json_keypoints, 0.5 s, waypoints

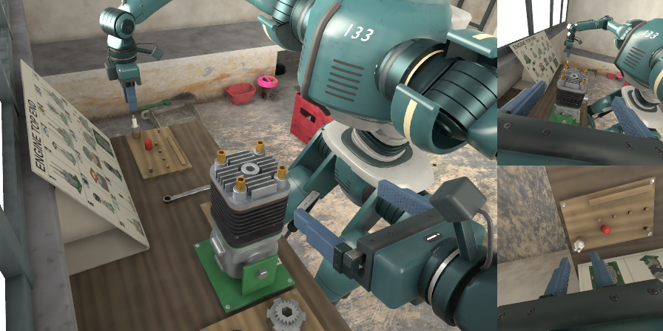R 412 -404 845, -2 -1 -100, 0 100 -1, 34. L 311 305 1072, 1 -97 -26, -100 -1 0, 110. Base. Camera 563 511 1366, -39 -67 -63, -89 45 6
{"right": {"points": [414.4, -402.6, 964.5, 412.5, -430.9, 844.8, 412.3, -376.7, 844.2]}, "left": {"points": [310.1, 420.4, 1103.6, 246.1, 304.2, 1072.2, 375.6, 304.9, 1072.6]}, "base": [0.0, 0.0, 0.000]}

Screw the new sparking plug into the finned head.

{"right": {"points": [414.0, -403.7, 888.6, 412.0, -430.5, 768.9, 411.9, -379.3, 768.4]}, "left": {"points": [310.3, 420.3, 1103.6, 246.2, 304.1, 1072.1, 375.8, 304.8, 1072.6]}}
